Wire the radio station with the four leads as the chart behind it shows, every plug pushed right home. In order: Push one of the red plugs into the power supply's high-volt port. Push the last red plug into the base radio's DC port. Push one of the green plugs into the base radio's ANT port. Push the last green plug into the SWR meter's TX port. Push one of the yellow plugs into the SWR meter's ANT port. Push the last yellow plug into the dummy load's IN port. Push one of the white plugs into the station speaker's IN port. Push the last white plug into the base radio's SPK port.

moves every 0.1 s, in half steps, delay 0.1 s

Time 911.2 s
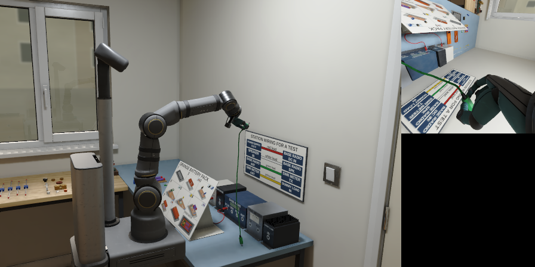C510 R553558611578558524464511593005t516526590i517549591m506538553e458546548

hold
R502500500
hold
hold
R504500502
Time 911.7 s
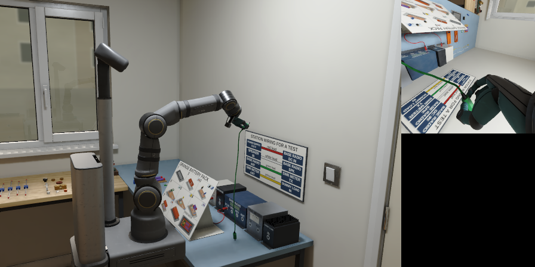C510 R553558611578558524464511593005t516526590i517549591m506538553e458546548

hold
hold
hold
hold
hold
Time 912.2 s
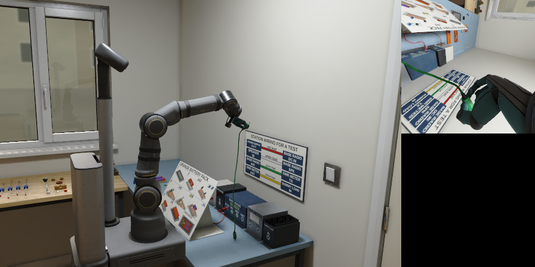C510 R553558612578558524464511593005t516526590i517549591m506538553e459546548

hold
R508524475498500504500
R516552449495500508500
R524582426493500513500
R527600418493500515500
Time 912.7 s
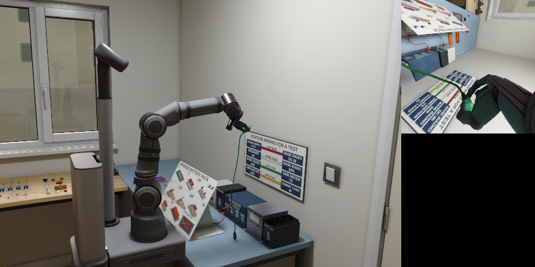C510 R554562607576560523464511593005t516526590i517549591m506538553e458546548

R524614430490500519500
R520622451490500521500
R514628479488500523500
R508628499488500523500
R505628512488500521500
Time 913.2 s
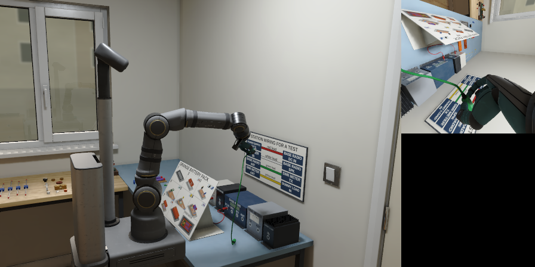C510 R558586597568571519462512592005t516526590i517549591m506538553e461547547

R503628518488500521500
R502628522490500521500
R502628522490500521500
R502628522490500523500
R500628522488500523500
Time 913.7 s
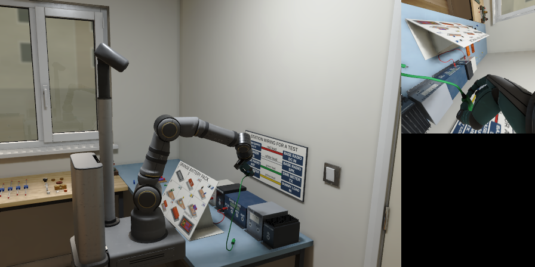C510 R558611600556582513460513591005t516526590i517549591m506538553e471549548

R500628524488500521500
R500628524488500521500
R497626532488500519500
R493622538486502519500
R486618551487502517500
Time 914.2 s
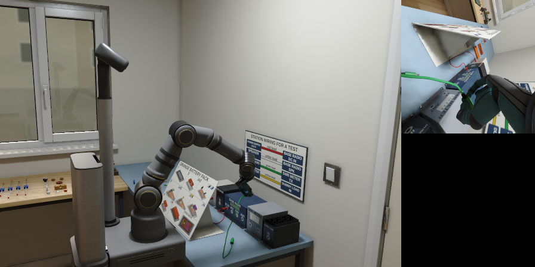C510 R558637605544590506458514590005t516526590i517549591m506538553e485555552

R479614563485502517500
R472608576485502513500
R465600586483500511500
R459594593483500509500
R458588597483500509500
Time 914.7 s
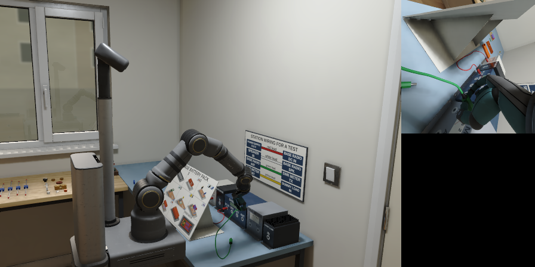C510 R552659619534594496457519588005t516526590i517549591m506538553e496564561

R465586590485502507500
R478584578488502505500
R496582556492502503500
R511574535
R515552517
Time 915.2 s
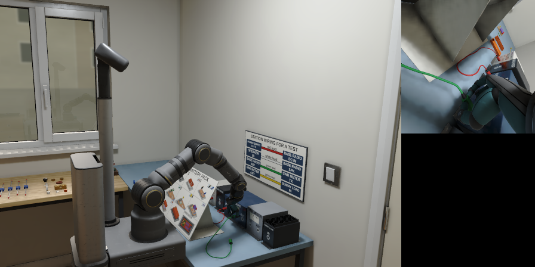C510 R547676634530595487457526587005t516526590i517549591m506538553e499577576

R509530507
hold
hold
hold
hold
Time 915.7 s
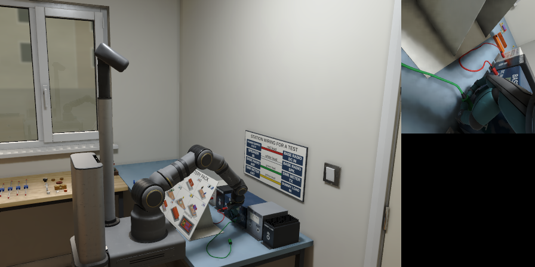C510 R549682636530595487457526587005t516526590i517549591m506538553e502583579

hold
hold
R498496498
hold
hold
